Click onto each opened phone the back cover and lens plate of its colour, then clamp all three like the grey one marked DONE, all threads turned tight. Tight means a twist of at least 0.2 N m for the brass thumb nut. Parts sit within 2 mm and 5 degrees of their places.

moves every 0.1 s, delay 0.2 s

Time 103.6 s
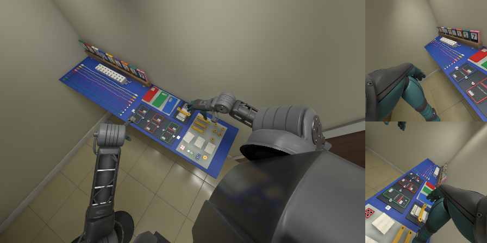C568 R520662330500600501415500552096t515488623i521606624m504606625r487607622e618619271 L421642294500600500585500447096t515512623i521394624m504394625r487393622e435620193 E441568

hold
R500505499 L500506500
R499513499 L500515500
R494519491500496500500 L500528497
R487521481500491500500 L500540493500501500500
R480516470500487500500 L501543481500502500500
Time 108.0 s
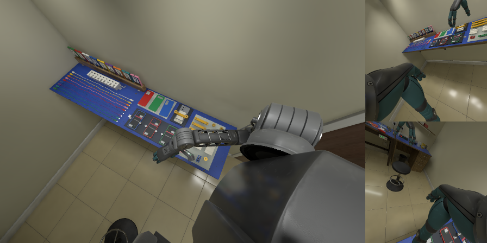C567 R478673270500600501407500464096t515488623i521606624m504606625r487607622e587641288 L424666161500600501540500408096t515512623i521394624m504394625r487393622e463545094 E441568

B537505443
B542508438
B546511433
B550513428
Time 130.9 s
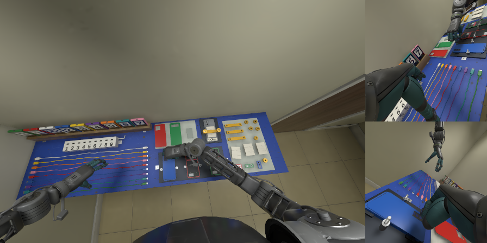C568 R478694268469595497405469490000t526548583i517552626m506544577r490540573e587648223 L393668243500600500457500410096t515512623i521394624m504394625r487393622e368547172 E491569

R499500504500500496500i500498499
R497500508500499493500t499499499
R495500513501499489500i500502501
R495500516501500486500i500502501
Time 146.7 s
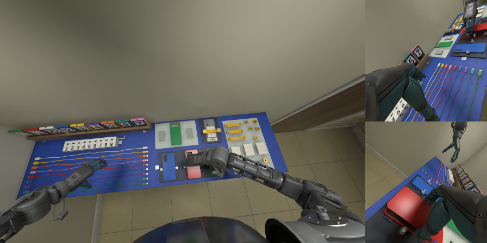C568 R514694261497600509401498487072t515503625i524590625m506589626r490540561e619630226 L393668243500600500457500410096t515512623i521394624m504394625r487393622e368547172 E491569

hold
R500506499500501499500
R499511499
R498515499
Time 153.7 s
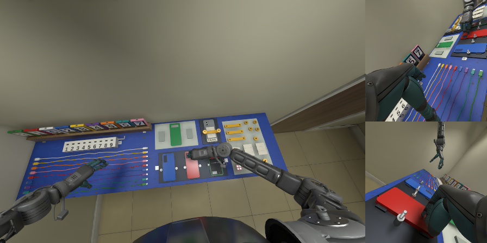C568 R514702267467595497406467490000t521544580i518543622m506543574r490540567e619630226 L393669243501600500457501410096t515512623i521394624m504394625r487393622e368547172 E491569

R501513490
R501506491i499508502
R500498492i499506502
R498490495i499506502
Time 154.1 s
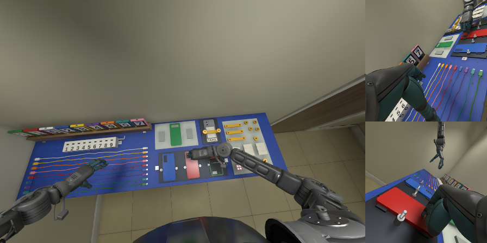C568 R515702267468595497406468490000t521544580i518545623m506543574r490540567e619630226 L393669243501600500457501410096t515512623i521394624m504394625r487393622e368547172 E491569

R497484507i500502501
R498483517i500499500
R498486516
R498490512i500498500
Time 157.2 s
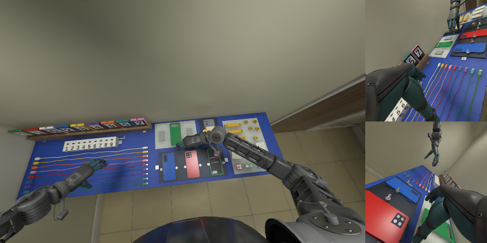C568 R504688285479598500403479488091t515493624i523598625m506601625r490540567e613631239 L393669243500600500457500410096t515512623i521394624m504394625r487393622e368547172 E491569

R468504541504500490500t500507501i500495501m500494500r500500498
R472511536504500492500t500495499i500502500m500499500r500500501
R481516525503500494500t500497499i500503500
R490518514502500497500m500502500
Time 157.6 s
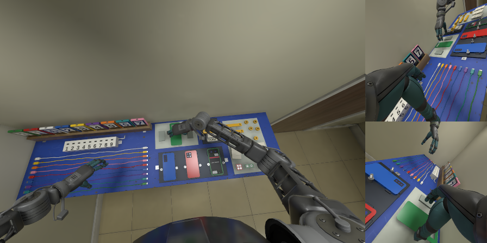C568 R491689303493600506401494487081t515500626i523594626m506597625r490540565e593635255 L393668243500600500457500410096t515512623i521394624m504394625r487393622e368547172 E491569

R497513505501500499500t500498499
R500506501
hold
R500500500
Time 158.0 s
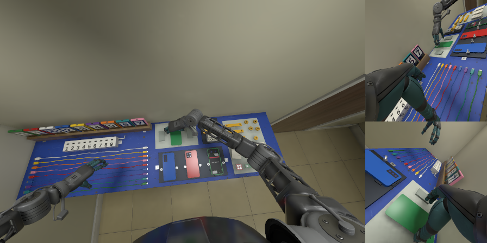C568 R487695309497600508401498487087t515496625i523598626m506598625r490540566e584636260 L393668243500600500457500410096t515512623i521394624m504394625r487393622e368547172 E491569

hold
R500505501
R499511502500501500500
R499517502
R499520502500501500500
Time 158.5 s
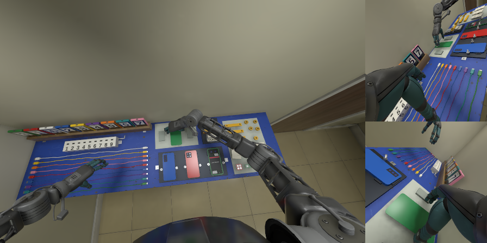C568 R487696309497600508401498487088t515496624i523598626m506598625r490540566e584636259 L393669243500600500457500410096t515512623i521394624m504394625r487393622e368547172 E491569

R500518501
R500513501
R500508501
hold
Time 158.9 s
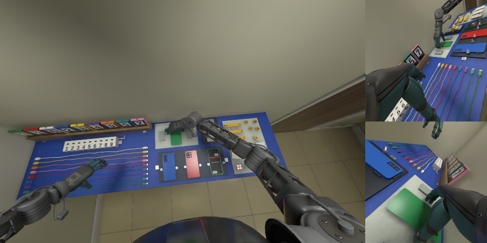C568 R487704310497600508401498488088t515496624i523598626m506598625r490540566e581637259 L393668243500600500457500410096t515512623i521394624m504394625r487393622e368547172 E491569

hold
Rt500503500i500499500m500498500
Rt500506500i500496500m500495500
hold
Rt500506500i500496500m500495500
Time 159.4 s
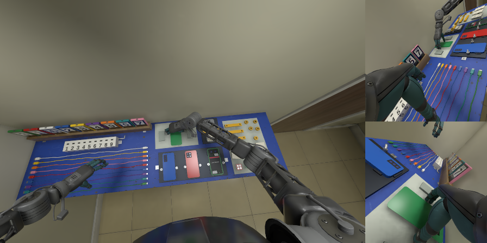C568 R487705310497600508401498489087t515496624i523597626m506597625r490540566e580637258 L393669243500600500457500410096t515512623i521394624m504394625r487393622e368547172 E491569

Rt500506500i500497500m500495500
Rt500507501i500496500m500495500
Rt500507501m500495500
Ri500497500m500495500
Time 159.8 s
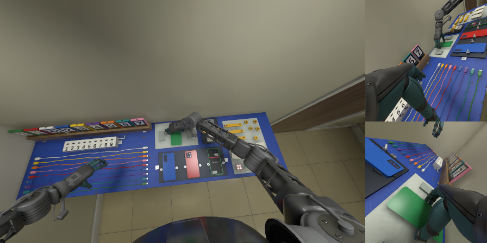C568 R487705310497600508401498489076t515501624i523592626m506590625r490540566e580637258 L393669243501600500457500410096t515512623i521394624m504394625r487393622e368547172 E491569

Rt500501500i500496500m500501500
Rm500501500
Ri500501500m500499500
Rt500506501i501500500m500497500r500500499
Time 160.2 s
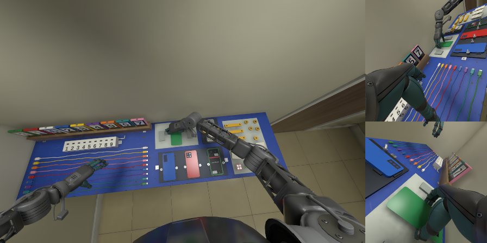C568 R487705310498600508401499489073t515501624i523589626m506589626r490540566e580637259 L393669243500600500457500410096t515512623i521394624m504394625r487393622e368547172 E491569

Rr500500497
Ri500499500
Rr500500497
Rr500501497
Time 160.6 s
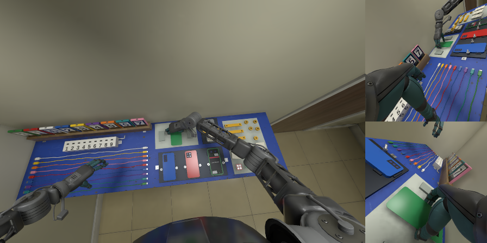C568 R487705310497600508401498489073t515501625i524589626m506588626r490540564e580637259 L393669243501600500457500410096t515512623i521394624m504394625r487393622e368547172 E491569

hold
hold
R500496499
R500490499
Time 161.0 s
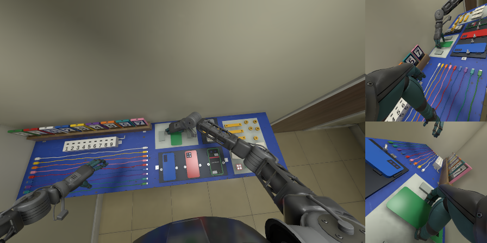C568 R487705310498600508401499489073t515501625i524589626m506588626r490541561e580637259 L393669243501600500457500410096t515512623i521394624m504394625r487393622e368547172 E491569

R501481499
R502473500
R504464498
R507457495
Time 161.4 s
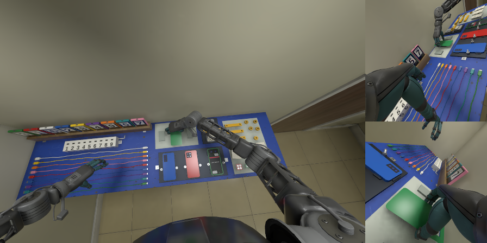C568 R487699310497600508401498488072t515502625i524589626m506589626r490541561e582637259 L393668243501600500457500410096t515512623i521394624m504394625r487393622e368547172 E491569

R517463488
R529476480
R539490472
R544497468
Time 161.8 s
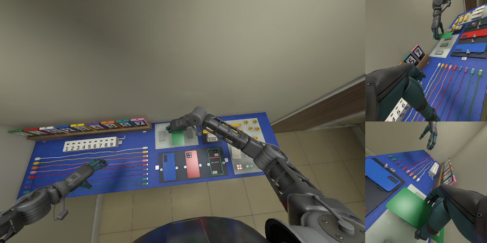C568 R492684306497600509401498489072t515502625i524589626m506589626r490541561e590634259 L393668243501600500457500410096t515512623i521394624m504394625r487393622e368547172 E491569

R546500468
R546500468
R546501467
R546501467
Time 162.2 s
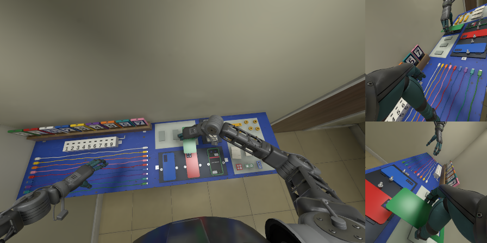C568 R511682293497600509401498489072t515502625i524589626m506589626r490541561e609630249 L393668243501600500457500410096t515512623i521394624m504394625r487393622e368547172 E491569

R546501467
R546500468
R546501469
R544502470
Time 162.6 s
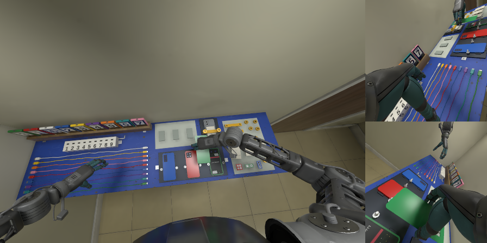C568 R530682279497600509401498488072t515502625i524589626m506589626r490541561e628617238 L393668243501600500457500410096t515512623i521394624m504394625r487393622e368547172 E491569

R537511474
R528524480
R517529487
R508524493
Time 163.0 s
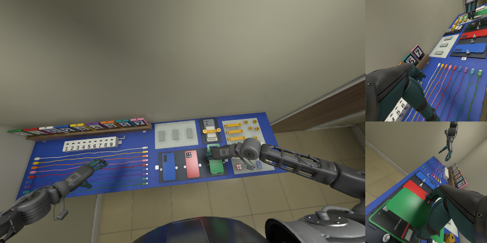C568 R547685268497600509401498488072t515502625i524589626m506589626r490541561e640596232 L393669243501600500457500410096t515512623i521394624m504394625r487393622e368547172 E491569

R503514498
R501506500
hold
hold
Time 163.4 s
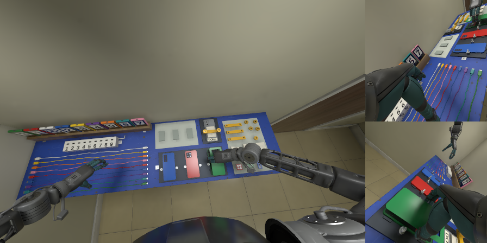C568 R550694265497600509401498488072t515502625i524589626m506589626r490541561e640597230 L393668243500600500457500410096t515512623i521394624m504394625r487393622e368547172 E491569

hold
R499503501497499499500
R498507501495498498500
R497511502494498498500
R497513501495499498500
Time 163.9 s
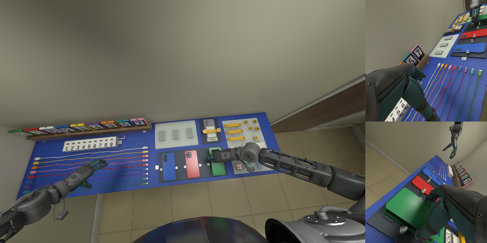C568 R550695265498600506401499487072t515502625i524589626m506589626r490541561e640598230 L393669243501600500457500410096t515512623i521394624m504394625r487393622e368547172 E491569

R498515500497500499500
R500515500
R500512500
R500509500t499503500
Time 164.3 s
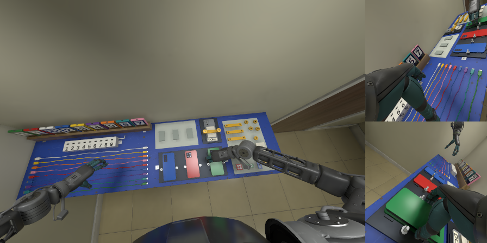C568 R549701265500600500401500486072t515502625i524589626m506589626r490541561e637605231 L393668243500600500457500410096t515512623i521394624m504394625r487393622e368547172 E491569

R500505500t500501500m500499500
Rt500499500i500501500m500501500
Rt500497500i500504500m500504500
Rt500495500i500506500m500506500
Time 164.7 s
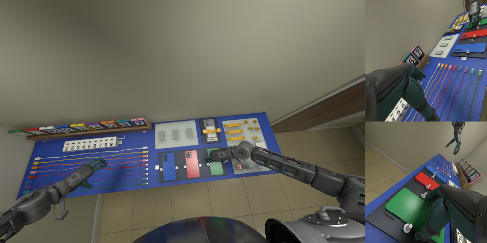C568 R550704266500600500401500486073t515501625i524589626m506588625r490541561e636608230 L393669243500600500457500410096t515512623i521394624m504394625r487393622e368547172 E491569

Rt500493500i500508500m500512500r500499502
Rt500497500i500506500m500513500r500499504
Rt500499500i500504500m500512500
R500500500r500500503
R500494500m500502500
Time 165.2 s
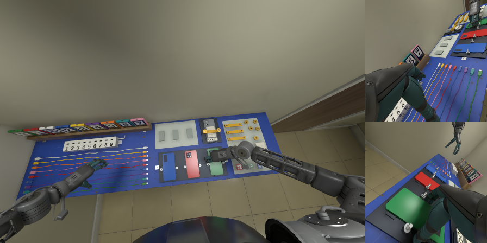C568 R550704266500600500401500486089t515494625i524598626m506598625r490540563e636608230 L393669243501600500457500410096t515512623i521394624m504394625r487393622e368547172 E491569

R500488501500500501500t500503501i500498500m500496500r500500499
R501487505499500504500m500494500r500500497
R501489509499500507500t500499500i500501500m500496500r500500501
R502490514499501511500t500501500i500499500m500499500r500500501
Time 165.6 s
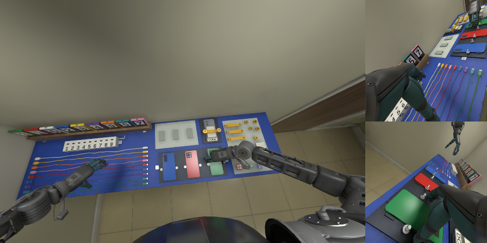C568 R549701266499600500401499486091t515495625i524599626m506603625r490540565e636606230 L393668243500600500457500410096t515512623i521394624m504394625r487393622e368547172 E491569

R502491517498501514500t500498499i500501500r500500503
R502492518498501514500r500500501
R501492516499501513500
R501494511499501510500
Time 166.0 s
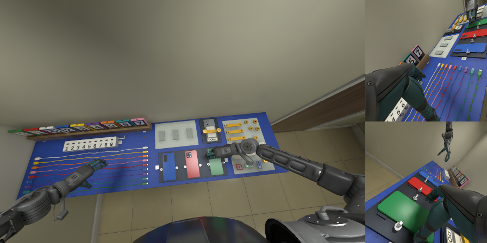C568 R550697271485599498402485487087t515497625i524598626m506600625r490540565e637604230 L393669243501600500457500410096t515512623i521394624m504394625r487393622e368547172 E491569

R501496508499501507500t500499500
R500498504
R500499501500500501500
R500500500
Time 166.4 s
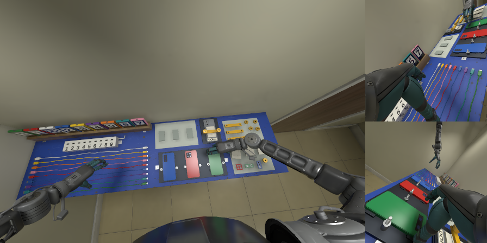C568 R550694276470595496405470488090t515495624i524599626m506600625r490540566e636607229 L393669243501600500457500410096t515512623i521394624m504394625r487393622e368547172 E491569

hold
Rt501500500i500501500
Rt518510502i500508497m500503500r500500501
Rt546536495i501518492m500514498r500500518
Rt558564478i502535480m499534492r497523546
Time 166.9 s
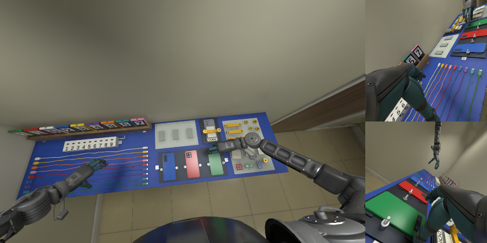C568 R549694276469595496406469488091t515494625i524600626m506600625r490540566e636607229 L393669243500600500457500410096t515512623i521394624m504394625r487393622e368547172 E491569

Rt539583459i503535476m498545481r494573548
Rt500578454i502523482m498537480r493601515
Rm499517488r495582487
Rt480524487i500503497m500507493r499530486
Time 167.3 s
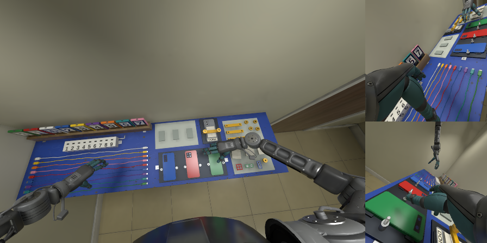C568 R549694276469595496406469488057t580567597i526636605m505640614r485582621e636607229 L393669243500600500457500410096t515512623i521394624m504394625r487393622e368547172 E491569

Rt492503500i496491509m500495504r500504496
Rt495488509i490462525m499455521r501475514
Rt490473513i491429528m500409506r504433510
Rt479460508i495419515m502404468r507408477
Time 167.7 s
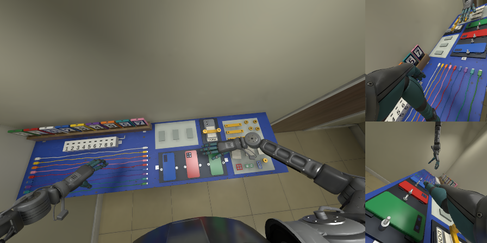C568 R549694276469595496406469488026t558601577i525637605m505648607r483636606e636607229 L393669243500600500457500410096t515512623i521394624m504394625r487393622e368547172 E491569

Rt468455496i499446503m502439454r506429453
Rt476467494i501472496r504469452
Rt485483496i501490497
Rt494494498i500496499m500499494r500500492
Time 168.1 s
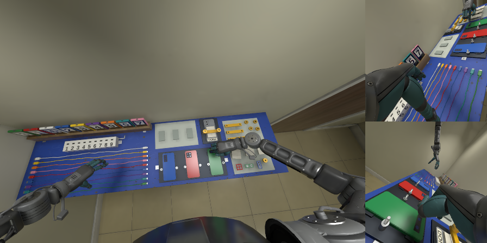C568 R549694276469595496406469488000t533557585i517555627m506545584r490541581e636607229 L393669243500600500457500410096t515512623i521394624m504394625r487393622e368547172 E491569

R500501499m500500495r500500497
R501507496t498498499i500498500
R501513493t498498499i500498499m500500498
R501515492
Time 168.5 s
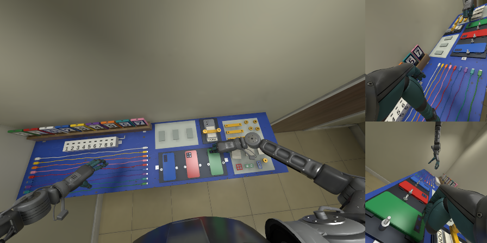C568 R550694276469595496406469488000t523546582i517550625m506544576r490540566e636607229 L393669243500600500457500410096t515512623i521394624m504394625r487393622e368547172 E491569

R501515493t499499499
R501513495i500499500
R500509497i500498500
R501505500i500499500
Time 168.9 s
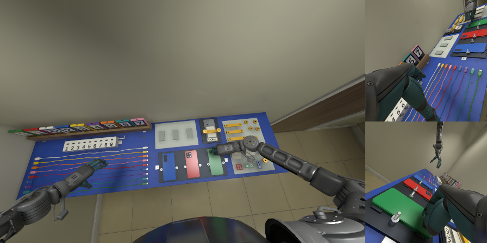C568 R550700273469595496406469488000t521544581i517548624m506544574r490540566e635610227 L393669243500600500457500410096t515512623i521394624m504394625r487393622e368547172 E491569

R502502501i500501500
R500502500
R497502500
R499502499
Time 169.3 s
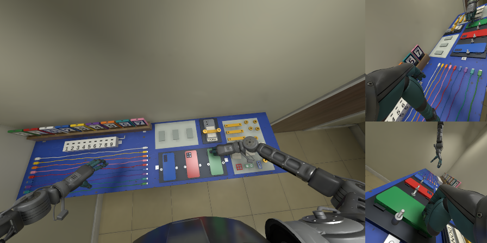C568 R550702273469595496406469488000t521544580i517548624m506544574r490540566e634611226 L393669243500600500457500410096t515512623i521394624m504394625r487393622e368547172 E491569

R502502498i500501500
R503503495
R503504491
R503507491i500501501e501498500
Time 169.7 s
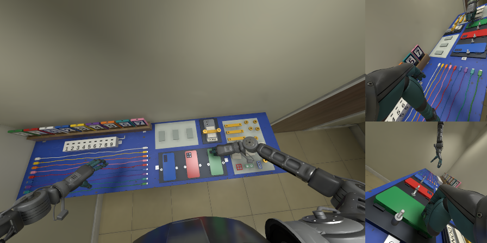C568 R550702272469595496406469489000t521543580i518546624m506544574r490540566e634611226 L393669243500600500457500410096t515512623i521394624m504394625r487393622e368547172 E491569

R502510491
R502514493i499503501
R501518493
R500519492
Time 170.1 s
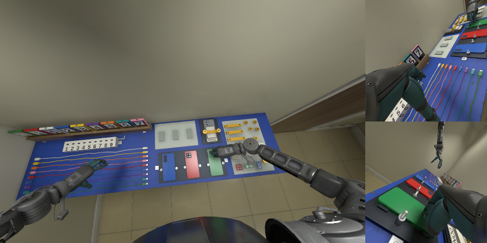C568 R551702271468595497406468488000t521544580i517548625m506544574r490540566e635610226 L394669243501600500457501410096t515512623i521394624m504394625r487393622e368547172 E491569

R499517492499500498500
R499512492
R499505493i500499500
R498497494
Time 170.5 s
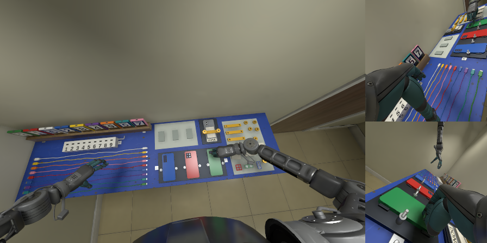C568 R551702271468595496406468489000t521544580i517549625m506544574r490540566e634611226 L394669243501600500457501410096t515512623i521394624m504394625r487393622e368548172 E491569

R498489498i500498499
R498483509
R498483516
R497486515i500502501
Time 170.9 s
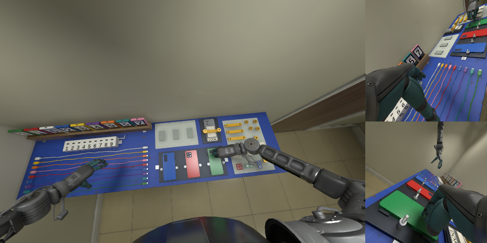C569 R554696267469595496406469489000t521544580i517546624m506544574r490540566e639605223 L397665241500600500456500410096t515512623i521394624m504394625r487393622e371544171 E491569

R497490512i500502501
R498495507
hold
hold
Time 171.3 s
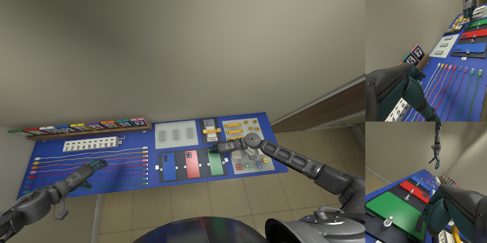C568 R550694276469595496406469489000t521544580i518547624m506544574r490540566e636607229 L393668243500600500457500410096t515512623i521394624m504394625r487393622e368547172 E491569

R500500499
Ri500501500
Rt500501507i499509502
Rt498493528i497526505
Rt495470543i497546503
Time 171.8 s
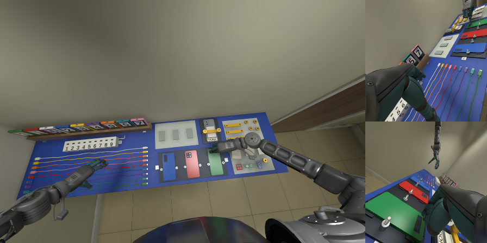C568 R549694276469595496406469489000t521544580i518547624m506544574r490540566e636607229 L393669243500600500457500410096t515512623i521394624m504394625r487393622e368547172 E491569

Rt494447535i498546500
Rt496451516i500537495
hold
Rt500490498
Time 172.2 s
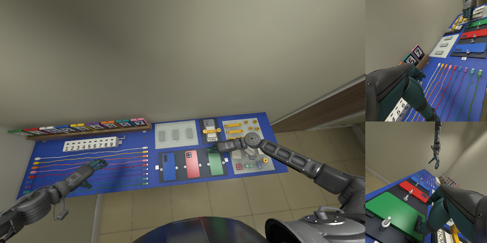C568 R549694276469595496406469489045t516507626i515592628m506544574r490540566e636607229 L393669243500600500457500410096t515512623i521394624m504394625r487393622e368547172 E491569

Rt500496499
hold
R501499500
R503492499501498500500
R506485498502495499500t500511502i500494502
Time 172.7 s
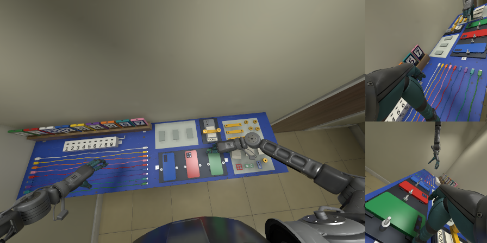C568 R549694276469595496406469489072t515488623i515606624m506544574r490540566e636607229 L393669243500600500457500410096t515512623i521394624m504394625r487393622e368547172 E491569

R511483496503491498500t500516500i500489502
R516485495504487498500t500515499i500488502
R519491493505484498500t500510494i500489498
R520497492505483497500t500510488i500491493
